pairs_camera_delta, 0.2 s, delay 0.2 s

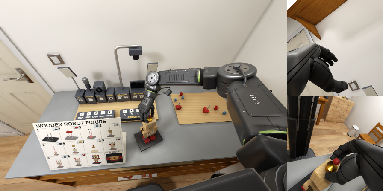R 30 115 589, 18 78 60, -68 54 -50, 29, tips 13 19 104, 20 60 105, 5 60 105, -8 34 55, -18 33 50. L -441 -66 288, 1 -20 98, 26 95 19, 50, tips 13 -8 104, 17 -71 106, 3 -70 105, -11 -71 102, -23 -72 92. Base. Head -12 48. Camera 1600, 0 -67 -74

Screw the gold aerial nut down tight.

R: position x=+0 y=+0 z=+1 rotation rx=+0.5 ry=-0.2 rz=-0.4 grip=-11 thumb thumb_x=+0 thumb_y=+4 thumb_z=+0 index index_x=+0 index_y=-8 index_z=+0 middle middle_x=+0 middle_y=-6 middle_z=+0 ring ring_x=+0 ring_y=+0 ring_z=+0 little little_x=+0 little_y=+0 little_z=+0 | L: position x=+0 y=+0 z=+0 thumb thumb_x=+0 thumb_y=+0 thumb_z=+0 index index_x=+0 index_y=+0 index_z=+0 middle middle_x=+0 middle_y=-1 middle_z=+0 ring ring_x=+0 ring_y=+0 ring_z=+0 little little_x=+0 little_y=+0 little_z=+0 | base forward=+0 left=+0 turn_left=+0.0
